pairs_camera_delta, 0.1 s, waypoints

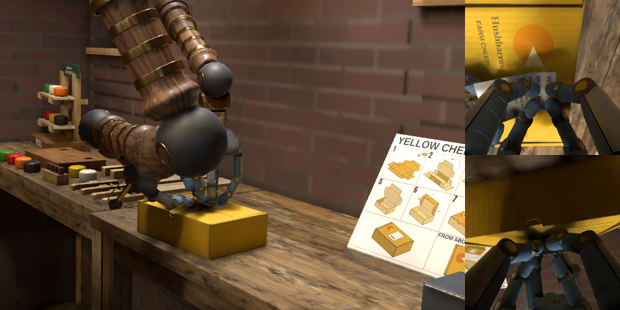R -106 95 1514, 60 52 60, 1 -76 65, 24, tips 0 -12 179, 22 -2 176, 0 32 179, -32 0 179. L -48 102 1573, -2 98 18, 3 -18 98, 19, tips 0 19 179, 19 0 178, 0 -19 178, -19 -1 178. Base. Camera 452, 4 -99 -16

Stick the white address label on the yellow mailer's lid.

R: position x=+0 y=+0 z=+0 rotation rx=-0.1 ry=+0.0 rz=+0.2 grip=-1 thumb thumb_x=+0 thumb_y=+1 thumb_z=+0 index index_x=+0 index_y=+0 index_z=+0 middle middle_x=+0 middle_y=+0 middle_z=+0 ring ring_x=+0 ring_y=+0 ring_z=+0 | L: position x=-1 y=+8 z=+0 rotation rx=-0.2 ry=+0.0 rz=+0.1 grip=+1 thumb thumb_x=+0 thumb_y=+1 thumb_z=+0 index index_x=+2 index_y=+0 index_z=+1 middle middle_x=+0 middle_y=-1 middle_z=+0 ring ring_x=+0 ring_y=+0 ring_z=+0 | base forward=+0 left=+0 turn_left=+0.0
